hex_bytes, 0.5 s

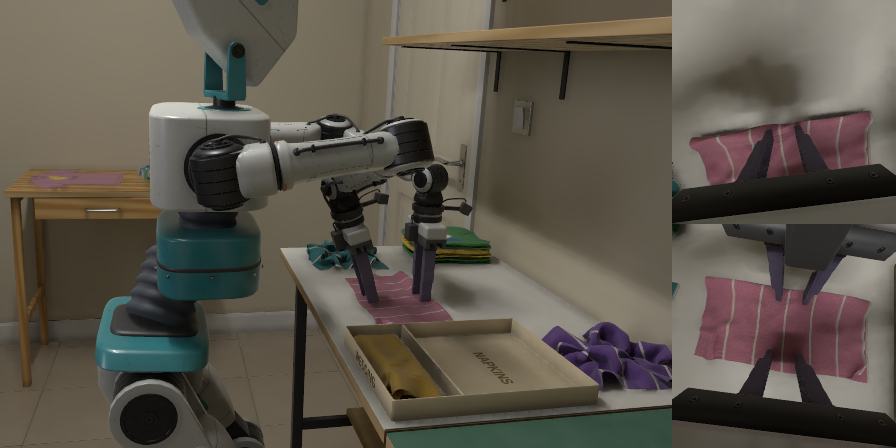R 96 493 1426, 30 95 7, 22 0 -98, 41. L 215 495 1452, 0 100 -1, 22 -1 -98, 40. Base. Camera 513, 1 23 97, 100 -5 0

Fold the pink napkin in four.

7F77F883E800800800B3E7FB80A832800800800B00800800800
